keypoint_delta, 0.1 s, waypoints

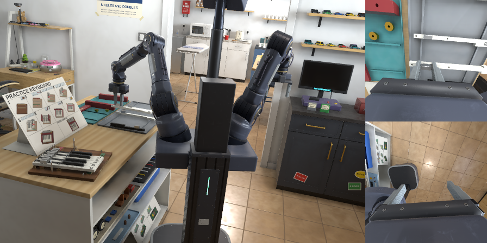R 561 436 1686, 0 100 0, 100 0 6, 110. L -341 592 1792, 0 100 0, 96 0 -27, 27. Base. Camera 1544, 3 35 93, 100 -8 0

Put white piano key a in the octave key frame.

R500500500500500500500500500 L483482451476499508528499494 B499500500
